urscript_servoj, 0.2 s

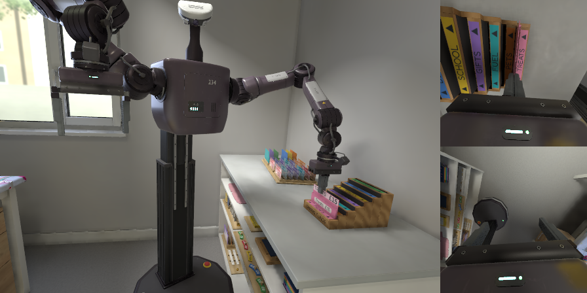R joints 18 135 -9 130 -68 41 127, 318 -383 1134, 0 0 -100, 0 -100 0, 110. L joints -57 126 24 103 -49 11 104, 443 371 883, 0 0 -100, -46 -89 0, 0. Torso joints 760. Base. Camera 856 -438 1198, -79 58 -19, 58 81 4
servoj([0.3119, 2.3639, -0.1503, 2.2696, -1.1914, 0.7078, 2.2192]) # right
rq_move(0) # right
servoj([-0.9918, 2.2008, 0.4183, 1.7929, -0.8604, 0.1833, 1.8151]) # left
rq_move(255) # left
set_torso([0.760])
set_base([0.000, 0.000, 0.0000])

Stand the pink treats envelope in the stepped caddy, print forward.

servoj([-0.9916, 2.2009, 0.4184, 1.7926, -0.8609, 0.1843, 1.8144]) # left
rq_move(215) # left
set_base([0.000, 0.000, -0.0002])
